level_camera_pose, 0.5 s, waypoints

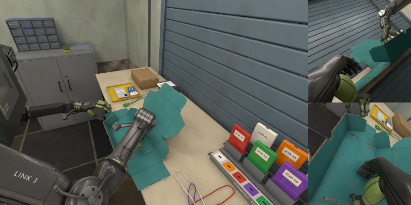R -63 570 526, 3 99 -12, -28 12 95, 52, tips 15 13 124, 21 80 126, 4 80 125, -12 81 122, -28 83 110. L -267 573 740, 81 58 -10, -58 81 8, 62, tips 15 -8 124, 21 -85 126, 4 -85 125, -12 -86 122, -28 -88 109. Base. Camera 592, 1 55 84, 100 -2 0
R484643382503599488472512595052t500500500i500500500m500500500r500500500l500500500 L433643435581558490442581508062t500500500i500500500m500500500r500500500l500500500 B500500500

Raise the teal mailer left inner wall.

R484646380504599485473516595057i500509501 L439631437579561490440579509062l500501500
